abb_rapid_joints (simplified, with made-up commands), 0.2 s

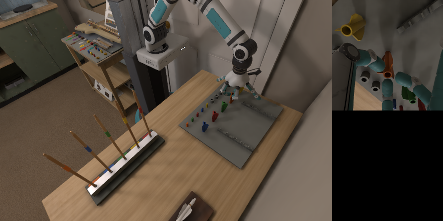R joints 5 32 93 0 55 88, 630 -49 73, -1 0 -100, -5 -100 0, 24, tips 0 -20 133, 113 -37 129, 12 16 132, -12 16 133, -112 -37 129. Torso joints 580. Base. Camera 837 -693 718, -49 42 -76, 74 66 -11
MoveAbsJ [5.0,31.7,93.5,0.2,55.1,87.7], v10, fine, tool0;
g_MoveTo 23.7;
Set_thumb [0.0,-19.7,132.7];
Set_index [112.6,-36.6,129.4];
Set_middle [11.8,16.1,132.4];
Set_ring [-11.8,16.0,132.6];
Set_little [-112.3,-36.6,129.2];
Set_torso [579.8];
Set_base [0.0,0.0,0.0];

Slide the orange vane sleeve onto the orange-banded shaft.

MoveAbsJ [5.0,32.0,93.7,0.2,54.5,87.7], v30, fine, tool0;
g_MoveTo 19.9;
Set_thumb [0.0,-16.2,132.7];
Set_index [112.8,-36.8,129.6];
Set_middle [9.8,13.6,132.4];
Set_ring [-9.8,13.5,132.6];
